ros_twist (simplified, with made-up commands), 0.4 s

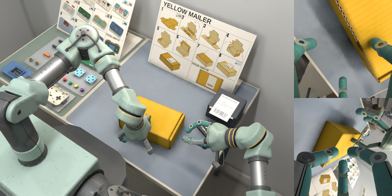R 432 -223 118, -12 83 -55, -8 54 84, 19, tips 0 -18 147, 16 9 146, -15 9 146. L 356 -71 63, 22 2 -97, 97 12 22, 104, tips 0 60 147, 51 -30 147, -52 -30 146. Base. Camera -108 -425 1015, 52 36 -78, 57 -82 0

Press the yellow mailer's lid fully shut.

right_twist: {linear: {x: 0.000, y: 0.000, z: 0.000}, angular: {x: 0.00, y: 0.00, z: 0.00}}
right_gripper: {position: 0.020}
right_thumb: {thumb_x: 0.000, thumb_y: 0.000, thumb_z: 0.000}
right_index: {index_x: 0.000, index_y: 0.000, index_z: 0.000}
right_middle: {middle_x: 0.000, middle_y: 0.000, middle_z: 0.000}
left_twist: {linear: {x: 0.000, y: 0.001, z: 0.066}, angular: {x: 0.00, y: 0.00, z: 0.00}}
left_gripper: {position: 0.104}
left_thumb: {thumb_x: 0.000, thumb_y: 0.000, thumb_z: 0.000}
left_index: {index_x: 0.000, index_y: 0.000, index_z: 0.000}
left_middle: {middle_x: 0.000, middle_y: 0.000, middle_z: 0.000}
cmd_vel: {linear: {x: 0.000, y: 0.000}, angular: {z: 0.000}}
